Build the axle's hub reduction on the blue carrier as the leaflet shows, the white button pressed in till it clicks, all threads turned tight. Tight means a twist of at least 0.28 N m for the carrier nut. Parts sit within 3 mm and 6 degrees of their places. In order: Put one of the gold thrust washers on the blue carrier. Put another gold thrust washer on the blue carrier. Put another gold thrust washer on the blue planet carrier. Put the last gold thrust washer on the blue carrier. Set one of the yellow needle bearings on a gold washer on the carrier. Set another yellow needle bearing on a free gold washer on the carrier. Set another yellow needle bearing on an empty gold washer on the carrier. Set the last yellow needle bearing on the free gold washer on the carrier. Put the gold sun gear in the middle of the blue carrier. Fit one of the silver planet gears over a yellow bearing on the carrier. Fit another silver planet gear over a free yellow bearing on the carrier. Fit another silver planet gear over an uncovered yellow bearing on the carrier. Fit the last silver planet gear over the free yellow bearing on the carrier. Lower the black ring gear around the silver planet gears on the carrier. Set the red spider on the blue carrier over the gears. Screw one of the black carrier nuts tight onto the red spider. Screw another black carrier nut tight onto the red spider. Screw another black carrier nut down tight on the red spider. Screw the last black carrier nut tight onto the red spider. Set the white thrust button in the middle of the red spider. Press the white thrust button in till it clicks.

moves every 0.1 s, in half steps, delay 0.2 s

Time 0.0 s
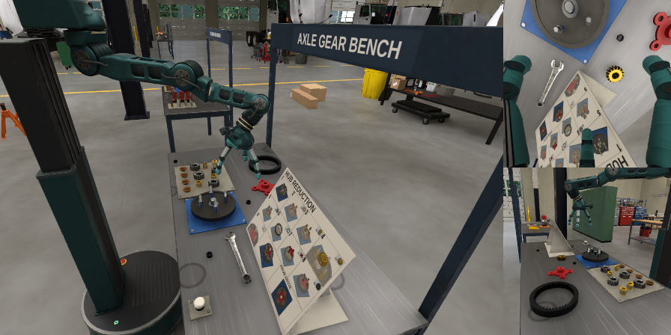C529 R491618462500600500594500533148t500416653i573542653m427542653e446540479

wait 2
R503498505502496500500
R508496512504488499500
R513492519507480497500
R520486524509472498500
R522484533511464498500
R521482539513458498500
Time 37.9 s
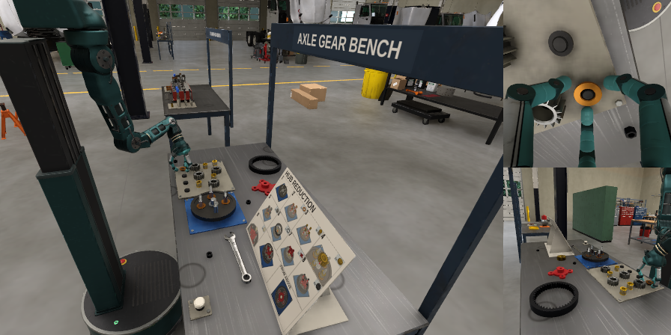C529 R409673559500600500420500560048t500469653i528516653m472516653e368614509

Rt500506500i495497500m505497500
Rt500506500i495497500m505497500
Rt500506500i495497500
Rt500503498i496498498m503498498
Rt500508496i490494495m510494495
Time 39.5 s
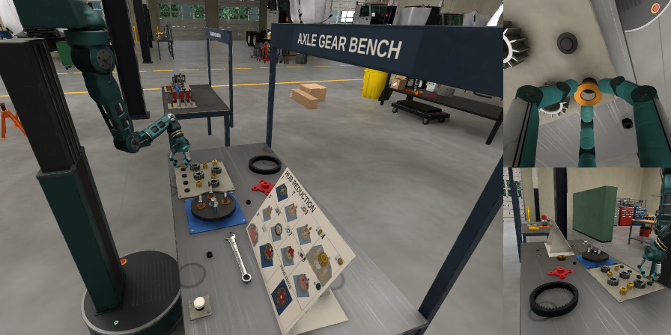C529 R411665555500600500420500560032t500477652i521512652m478512652e368614507

R550472412
R553476411500500500500
R553478411
R553478411
R553478411
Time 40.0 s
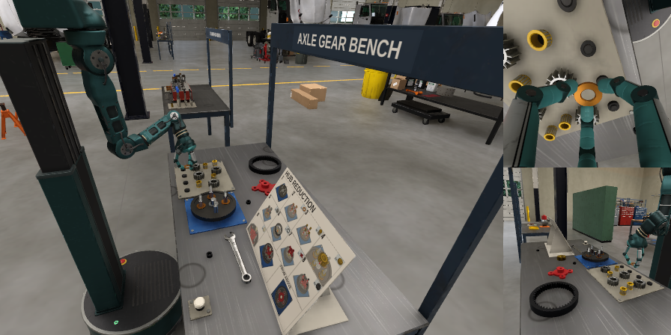C529 R425657532499600501420499560032t500477652i521512652m478512652e365615497

R553478411
R553478411
R553476411
R553478411
R553480411
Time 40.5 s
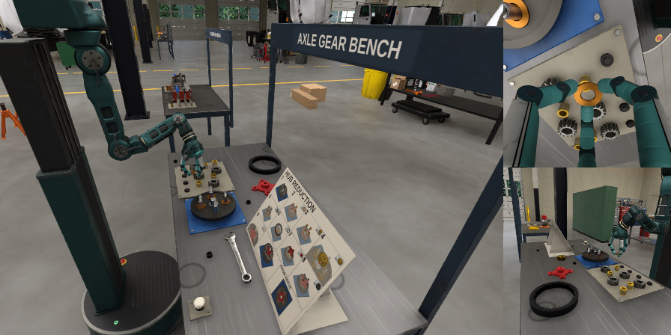C529 R439651508499600501420499560032t500477652i521512652m478512652e366615496

R553484409
R553488409
R553494409
R553498409
R553498409
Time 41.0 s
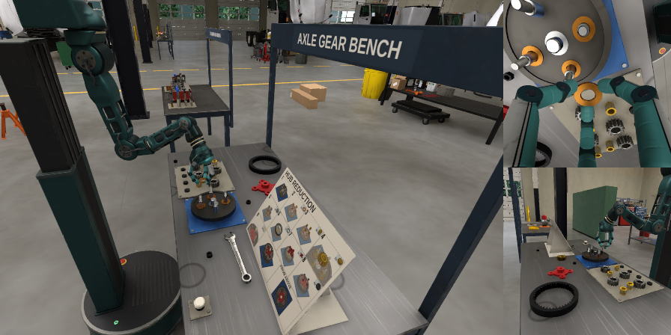C529 R453647483500600501420499560032t500477652i521512652m478512652e378614494

R553498409
R549500416
R531500447
hold
hold
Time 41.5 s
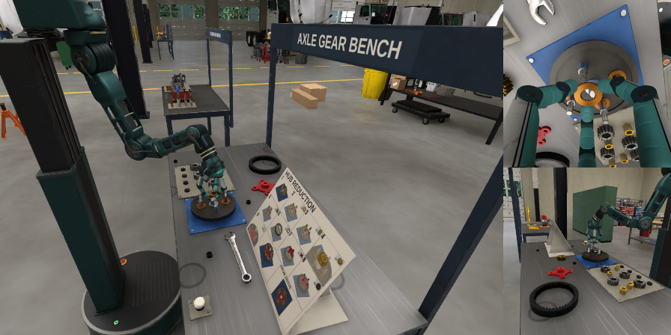C529 R465647462499600500420499560032t500477652i521512652m478512652e389610488

hold
hold
hold
hold
R500500502
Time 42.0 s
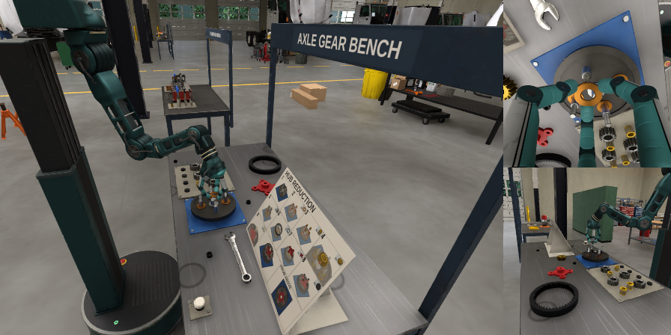C529 R466647461500600500420500560032t500477652i521512652m478512652e391610487

R500500502
hold
hold
R502522498
R503544496
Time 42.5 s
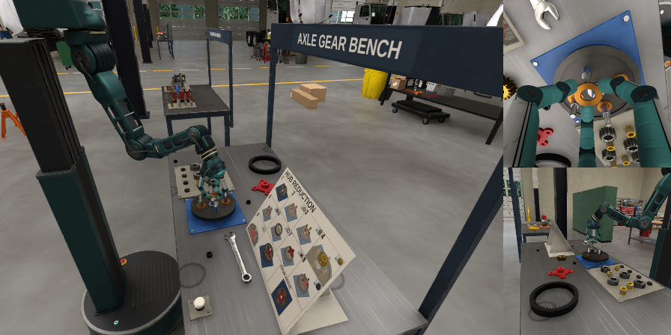C529 R465647461500600500420500560032t500477652i521512652m478512652e390610487

R501554496
R500552498
R500542500
R500532502
R500528500
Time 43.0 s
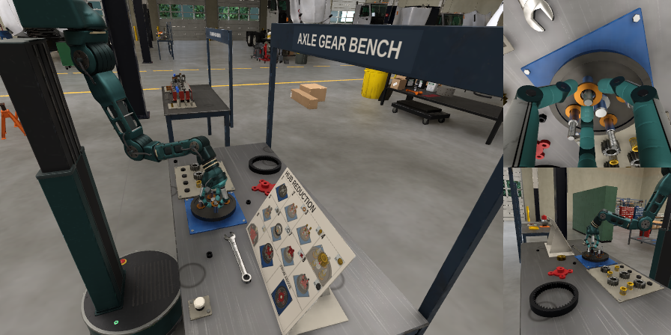C529 R466659461500600500420500560032t500477652i521512652m478512652e389611488

R500526500t500510496i487493494m512493495
R500514500t500503499i496498499m504498499
Rt500499500i501500500m499500500
Rt500499500i501501500
Rt500498500i501501500m499501500
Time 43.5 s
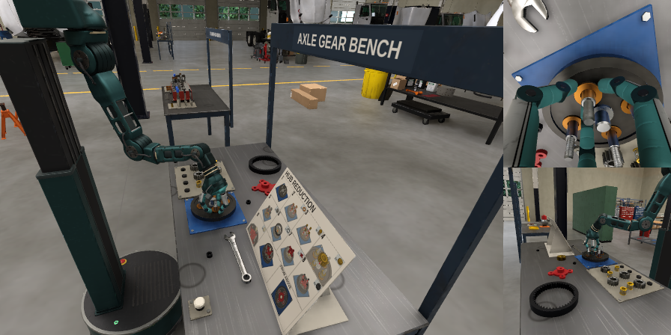C529 R466665461500600500420500560034t500476653i522513653m477513653e388611488

Rt500498500i502501500m498501500
Rt500496500i503502500m497502500
Rt500496500i502501500
Rm499500500
hold
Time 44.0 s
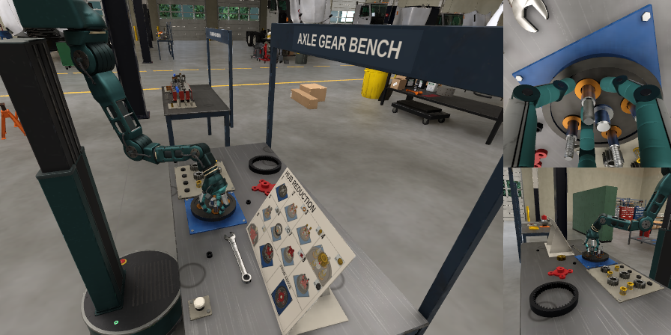C529 R466665461500600500420500560042t500472653i526515653m474515652e388611488

Rt500498500
R500502500
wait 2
R500470500
R500440500t500498501
R497430505
R491436516t500503500i498499500m502499500
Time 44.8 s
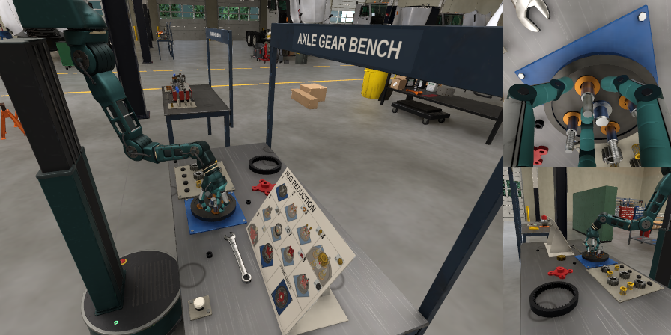C529 R466660461500600500420500560043t500470652i526515653m475515652e388611488

R479452545t500504499i496498499m504498499
R467470573t500508498i490494497m509495497
R458488587t500502499i497498499m502499499
R455496591t500500501i501501501m499501501
R455500593
